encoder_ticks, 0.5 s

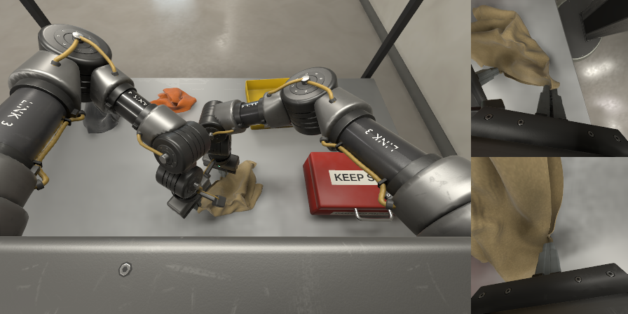R joints 73 -13 -118 68 -64 -7 12, 441 43 14, 0 -4 -100, 31 95 -4, 0. L joints 83 7 -120 131 -70 -26 86, 297 115 107, 0 0 -100, -82 57 0, 2. Torso joints 847. Base. Head 0 61. Camera 115 0 725, 48 0 -87, 0 -100 0
2875,1901,709,2826,1318,1965,2180,0,2991,2132,680,3539,1250,1758,3028,2,847,0,0,2048,2049,2742

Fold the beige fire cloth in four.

2876,1903,709,2829,1317,1964,2182,0,2991,2132,680,3539,1250,1758,3028,0,847,0,0,2048,2048,2742
